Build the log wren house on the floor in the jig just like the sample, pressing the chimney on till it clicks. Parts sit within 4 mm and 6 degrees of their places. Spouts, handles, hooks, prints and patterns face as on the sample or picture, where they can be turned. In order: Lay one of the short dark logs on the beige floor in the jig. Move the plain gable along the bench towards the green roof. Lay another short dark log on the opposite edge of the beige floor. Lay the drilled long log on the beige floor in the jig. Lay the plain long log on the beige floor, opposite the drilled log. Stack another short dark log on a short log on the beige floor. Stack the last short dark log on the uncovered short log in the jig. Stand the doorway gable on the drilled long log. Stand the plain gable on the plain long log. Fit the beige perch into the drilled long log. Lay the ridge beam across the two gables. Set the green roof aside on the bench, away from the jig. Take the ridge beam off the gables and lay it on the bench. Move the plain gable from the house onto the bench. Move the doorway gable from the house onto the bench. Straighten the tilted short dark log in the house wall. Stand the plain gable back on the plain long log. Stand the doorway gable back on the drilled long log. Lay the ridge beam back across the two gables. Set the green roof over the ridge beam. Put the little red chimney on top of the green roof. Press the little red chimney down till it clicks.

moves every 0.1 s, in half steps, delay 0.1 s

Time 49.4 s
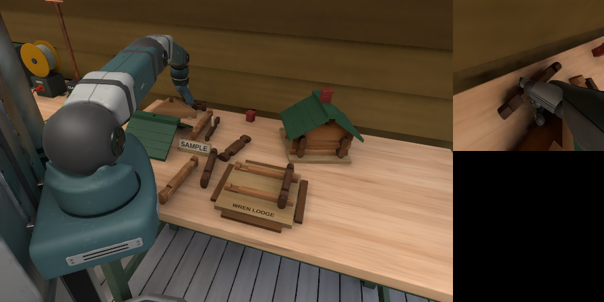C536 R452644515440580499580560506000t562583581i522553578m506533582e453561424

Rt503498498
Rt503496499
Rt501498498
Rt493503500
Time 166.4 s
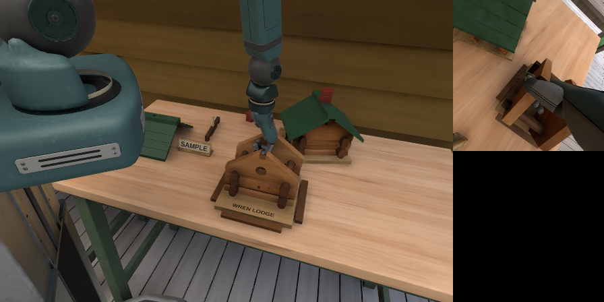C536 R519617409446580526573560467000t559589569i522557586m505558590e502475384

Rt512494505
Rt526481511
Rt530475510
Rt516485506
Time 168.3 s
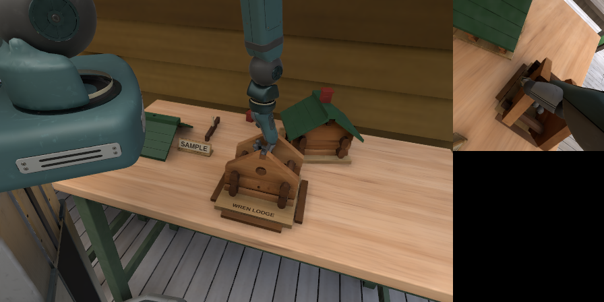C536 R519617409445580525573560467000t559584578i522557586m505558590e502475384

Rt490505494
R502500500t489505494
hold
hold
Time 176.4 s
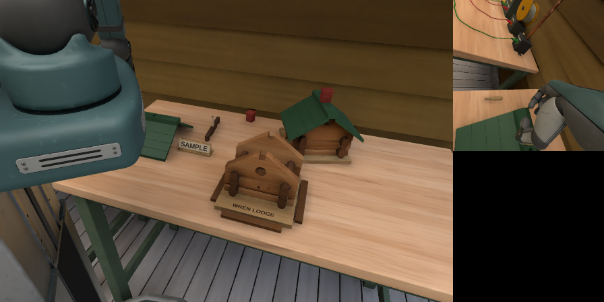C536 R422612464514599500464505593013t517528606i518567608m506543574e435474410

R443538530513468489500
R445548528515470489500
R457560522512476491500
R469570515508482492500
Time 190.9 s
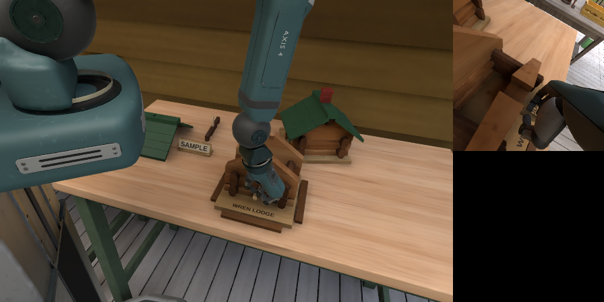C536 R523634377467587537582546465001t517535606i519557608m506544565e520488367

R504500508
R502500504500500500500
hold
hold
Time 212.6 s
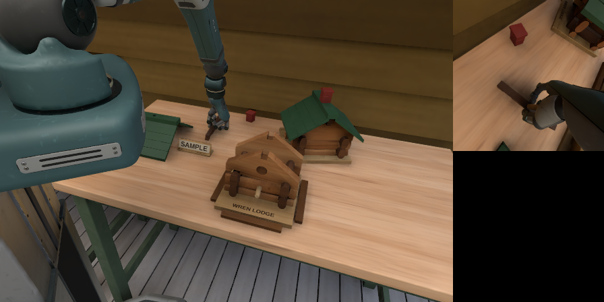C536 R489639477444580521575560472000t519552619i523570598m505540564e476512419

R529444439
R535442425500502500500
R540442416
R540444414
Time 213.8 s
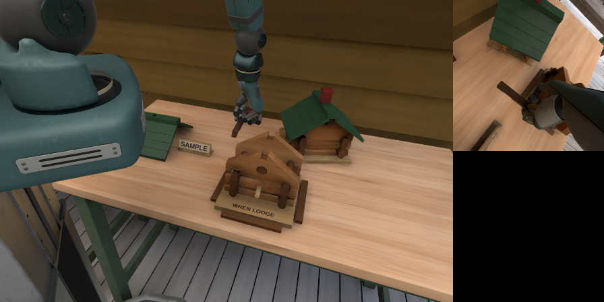C536 R513605428445580524574560470000t519552619i523570598m505540564e490469391

R542462410498502502500
R542474408498502502500
R542490410
R540502418500502500500
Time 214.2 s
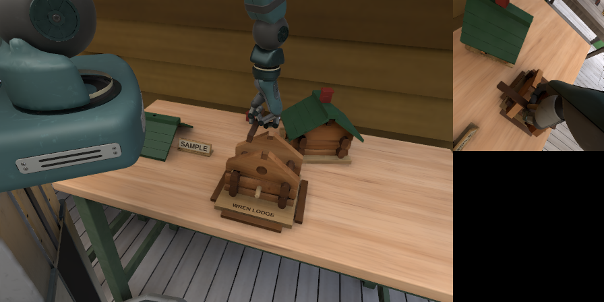C536 R521598409445580524573560468000t519552618i523570598m505540564e493461378

R531508437
R520508461
R507506482
R502504494
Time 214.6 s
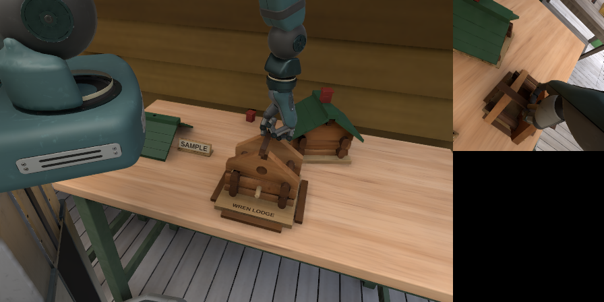C536 R527599397445580525573560467000t519552618i523570598m505540564e498461370

hold
R500500500
hold
hold
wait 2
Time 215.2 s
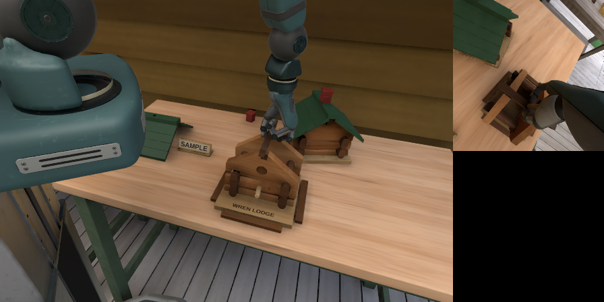C536 R527599397445580525573560467000t519552618i523570598m505540564e498461370

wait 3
R498502498500502500500
R496504496
R496504496
R498506498
R500512500
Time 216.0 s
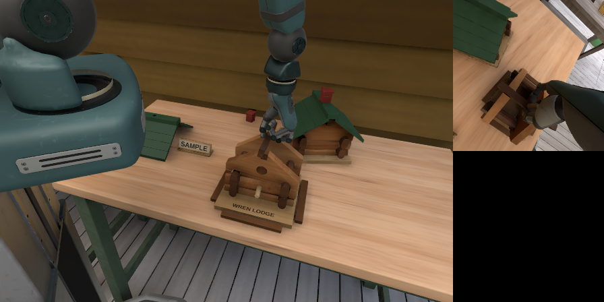C536 R526600397445580525573560467000t519552618i523570598m505540564e498461370

R500518500
R500522500
R500522500
R500522502
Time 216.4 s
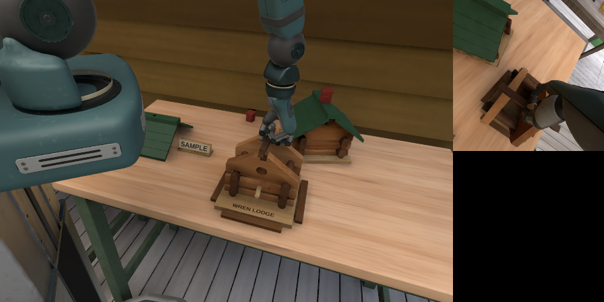C536 R526603396445580525573560467000t518551619i523568596m505540564e501464371

R500516506500498500500t511507496
Rt513508496m501500502
Rt512508495m501500503
Rt511508495m501500505
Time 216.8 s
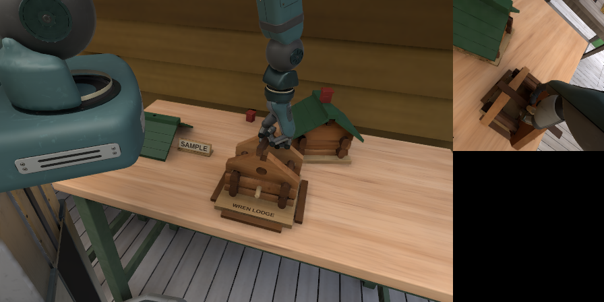C536 R526605397445580525573560468000t525549620i523569599m505540562e501465372

Rm500500506
R500502500t505509495m499500507
R500496502
R500486502
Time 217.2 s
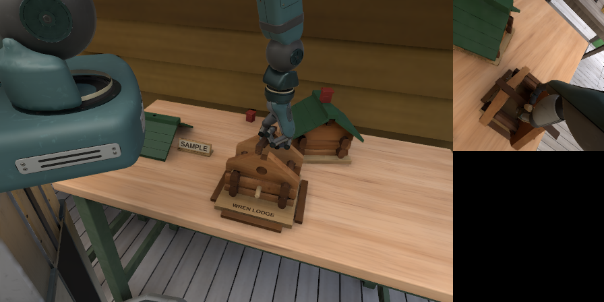C536 R526605397445580524573560468000t532548620i523569599m506540565e501465372

R502476500500500500500
R502470496500498500500t497509496m500500495
R500478494500496500500t493508496m500500490
R500488494500496500500t490508496m500501490
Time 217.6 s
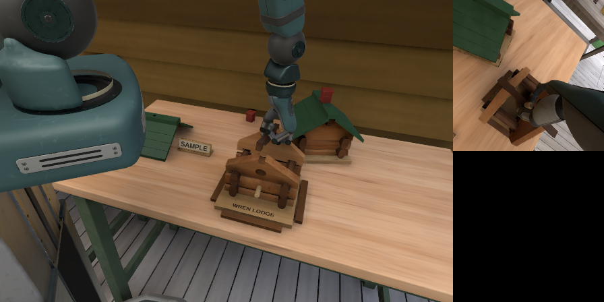C536 R526601397445580524573560469000t532551619i523570599m505540568e499462370

Rt492507496m500500498
Rm500500503
Rt502507496m500499505
R500500500
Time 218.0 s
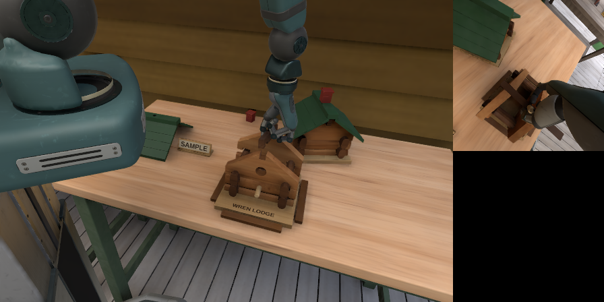C536 R526599396444580523574560470000t522552619i523571599m505541562e498461370

hold
hold
hold
hold
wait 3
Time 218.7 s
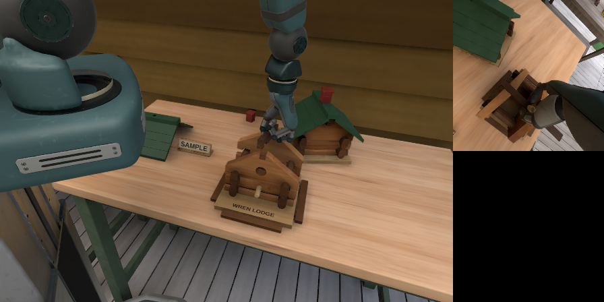C536 R526599396444580523574560470000t523551619i523571599m505540564e498461370

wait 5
R502500502500496500500
R502500506500492500500
R502500506500492500500t504507496
R502500506500492500500t506507496m500501500
Rt507507496
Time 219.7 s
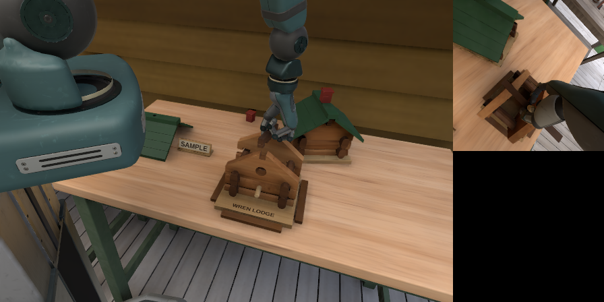C536 R527599397443580520575560473000t524551619i523571599m505540564e499462370

R500502502t506507496
R500512500t503506496
R500522500t499506497
R500526500
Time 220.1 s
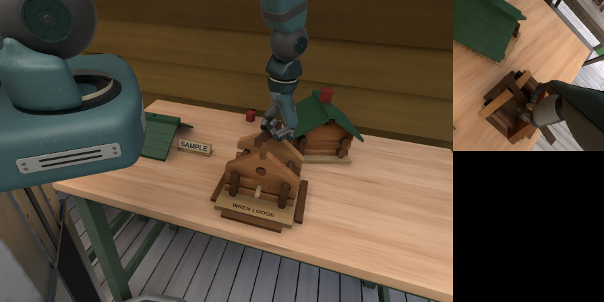C536 R527601397443580519576560474000t531551618i523571599m505541564e500463371

R500528500t496506497
R498522500500498500500t495507497
R496514500
R496506500m500499500
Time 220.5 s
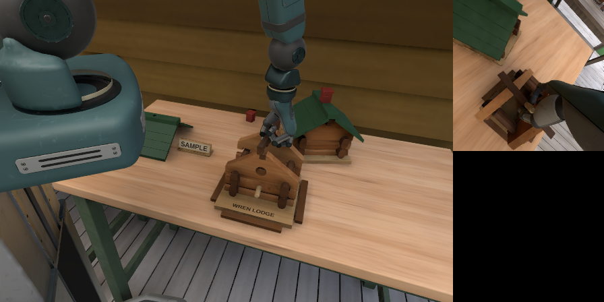C536 R527605397443580519576560475000t528551618i523571599m505541564e502466372

Rm500498501
Rt500508496m501498501
hold
R498500500
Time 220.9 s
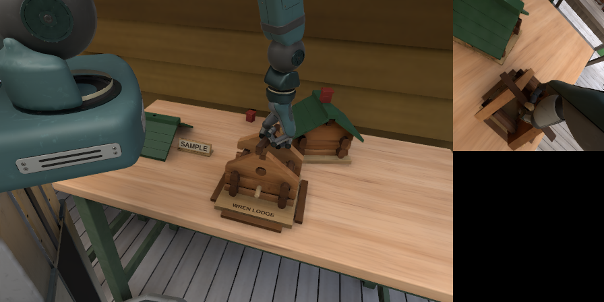C536 R527606397443580519576560475000t526551619i523571599m506539564e502466372

R498492500
R498482500
R500472498500496500500t501508496m499501500
R500466494500492500500t502508496m498502499
R501476488500488500500m498503499
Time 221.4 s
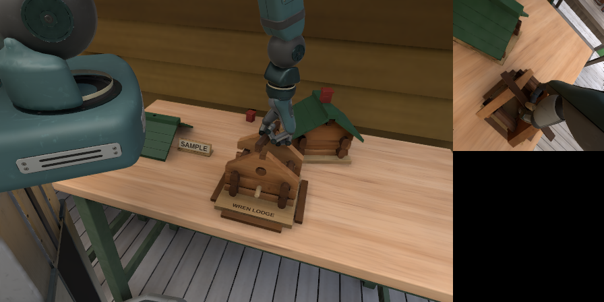C536 R526603397443580518576560476000t527551619i523571599m506539564e500464371

R499490486500486500500
R499504486500488502500t501507496m500501500
R500510490500490502500m501499501
R500508494
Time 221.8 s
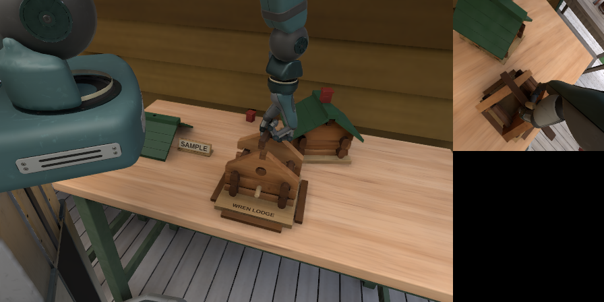C536 R526600394441580513578560483000t527551619i523571599m504542563e499462369

hold
hold
hold
hold
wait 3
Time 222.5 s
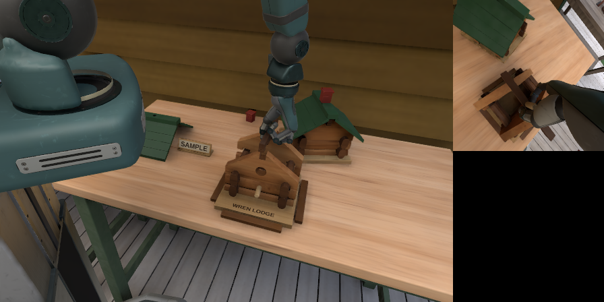C536 R526601394441580512578560484000t527551619i523571599m505541564e500462369

hold
R500506502
R500510502500498498500
R502512502
R502512502
R500512502
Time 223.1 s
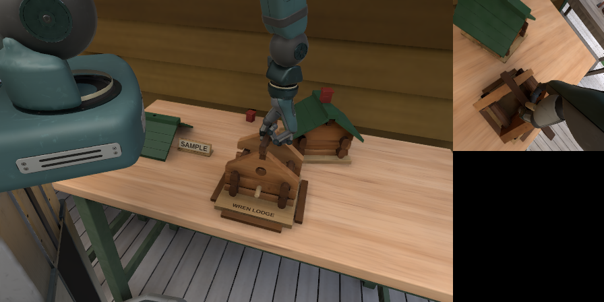C536 R526602394441580511579560485000t527551619i523571599m505541564e500463370

R500514502
R500516500
R500520500
R500524498m500499500
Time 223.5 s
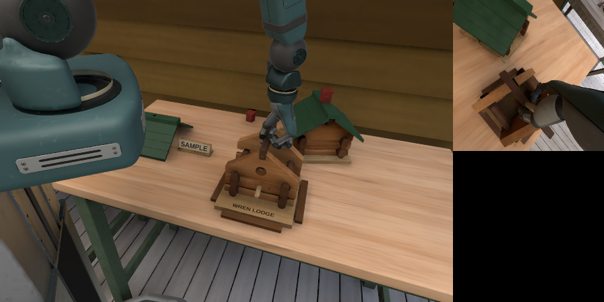C536 R526605394441580511579560485000t528551618i523571599m505541564e502465371

R498526500t499507496
R498522500498498502500
R496520500498496502500t499509496m501500500
Rt498509496m501500502
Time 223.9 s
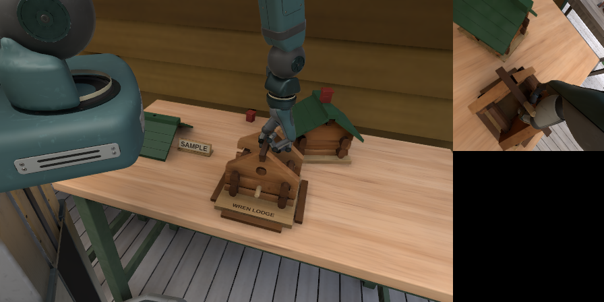C536 R526608394442581512579559486000t528549618i523570598m505540563e504468372

Rm501500503
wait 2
R496510500
R496506500
R498504502
